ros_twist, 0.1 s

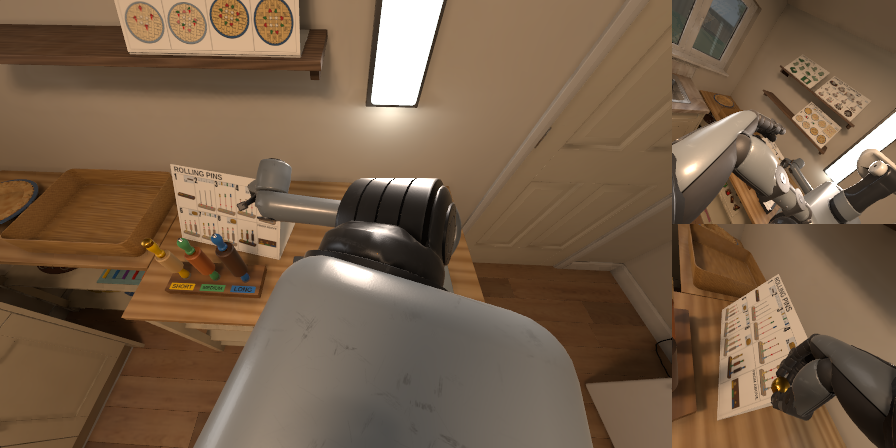R 429 -452 265, 0 0 -100, 83 -56 0, 20, tips 17 28 123, 25 65 124, 6 64 124, -14 43 56. L 169 294 835, -27 -93 -24, -96 28 -1, 96, tips 17 13 122, 29 -106 123, 6 -107 125, -18 -107 121. Base. Head -71 54. Camera 73 -70 835, 19 -56 -81, -95 -32 0

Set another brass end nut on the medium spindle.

right_twist: {linear: {x: 0.130, y: 0.090, z: 0.046}, angular: {x: 0.02, y: 0.03, z: 0.75}}
right_gripper: {position: 0.005}
right_thumb: {thumb_x: 0.000, thumb_y: 0.000, thumb_z: 0.000}
right_index: {index_x: 0.000, index_y: 0.000, index_z: 0.000}
right_middle: {middle_x: 0.000, middle_y: 0.000, middle_z: 0.000}
right_ring: {ring_x: 0.000, ring_y: 0.000, ring_z: 0.000}
left_twist: {linear: {x: 0.000, y: 0.000, z: 0.000}, angular: {x: 0.00, y: 0.00, z: 0.00}}
left_gripper: {position: 0.096}
left_thumb: {thumb_x: 0.000, thumb_y: 0.000, thumb_z: 0.000}
left_index: {index_x: 0.000, index_y: 0.000, index_z: 0.000}
left_middle: {middle_x: 0.000, middle_y: 0.000, middle_z: 0.000}
left_ring: {ring_x: 0.000, ring_y: 0.000, ring_z: 0.000}
cmd_vel: {linear: {x: 0.000, y: 0.000}, angular: {z: 0.00}}
head: {pan: 0.00, tilt: 0.00}
